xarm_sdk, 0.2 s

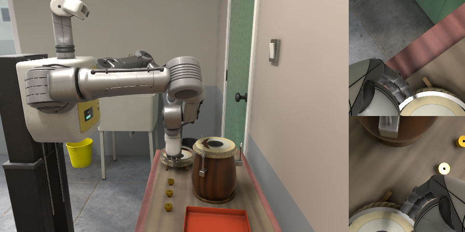R 445 162 89, 0 76 -65, 0 -65 -76, 42, tips 14 21 134, 26 80 135, 8 80 135, -11 43 71. L 446 314 89, 0 -76 -65, 0 -65 76, 43, tips 14 -21 134, 25 -80 136, 6 -80 135, -11 -44 71. Base. Camera 481 -928 595, -4 96 -28, 100 4 -1
right.set_servo_cartesian([444.6, 161.9, 89.2, -130.7, 0.0, -0.3])
right.set_gripper_position(346)
right.move_thumb(13.8, 21.4, 134.3)
right.move_index(25.8, 79.8, 135.3)
right.move_middle(7.6, 79.9, 135.0)
right.move_ring(-10.6, 43.5, 71.0)
left.set_servo_cartesian([445.9, 314.1, 89.1, 130.7, -0.1, -0.1])
left.set_gripper_position(353)
left.move_thumb(13.7, -21.1, 133.9)
left.move_index(25.4, -80.5, 135.8)
left.move_middle(6.2, -80.3, 135.1)
left.move_ring(-10.8, -43.6, 70.8)
base.move(0.0, 0.0, 0.0)

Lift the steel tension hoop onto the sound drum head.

right.set_servo_cartesian([445.0, 164.4, 78.4, -129.8, -1.0, -0.3])
right.set_gripper_position(224)
right.move_thumb(14.1, 21.3, 134.3)
right.move_index(24.8, 75.2, 134.5)
right.move_middle(7.7, 74.4, 134.2)
right.move_ring(-10.6, 43.5, 71.1)
left.set_servo_cartesian([446.8, 308.7, 78.6, 130.0, -1.3, -0.1])
left.set_gripper_position(232)
left.move_thumb(13.9, -21.0, 133.9)
left.move_index(24.5, -75.8, 134.9)
left.move_middle(6.7, -74.5, 134.4)
left.move_ring(-10.8, -43.6, 70.9)
